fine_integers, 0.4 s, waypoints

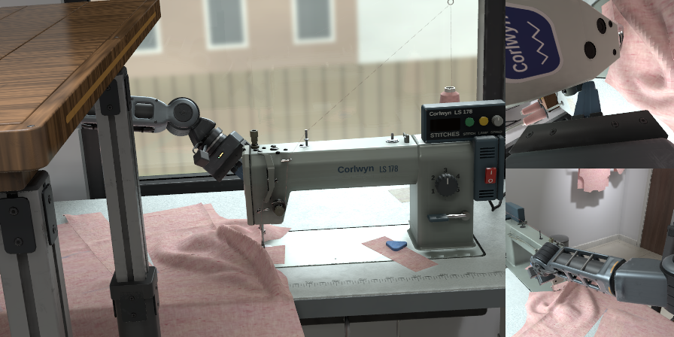R 747 -421 108, -20 -71 -67, 1 68 -73, 0. Camera -919 -443 693, 95 2 -31, 0 -100 -6
74744,-42149,10783,-1320,-27173,11751,0

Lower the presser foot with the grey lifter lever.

74636,-42274,11104,-1283,-27073,12025,0
